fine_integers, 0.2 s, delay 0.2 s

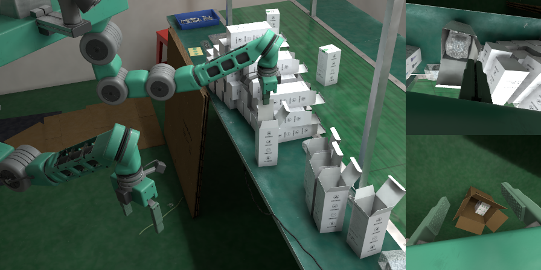R 459 -110 240, 5 5 -100, 100 -3 5, 104. L 435 551 229, -8 10 -99, -66 74 13, 1. Base. Camera 1122 -667 1096, -51 63 -58, 80 60 -5
45886,-11039,23962,22542,21847,1138,10400,43539,55054,22926,11048,-28990,-1934,145,0,0,0

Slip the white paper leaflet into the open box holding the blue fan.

45870,-11048,23974,22542,21844,1138,10400,44060,54623,19319,11009,-28864,-2373,28,4,-1,-2
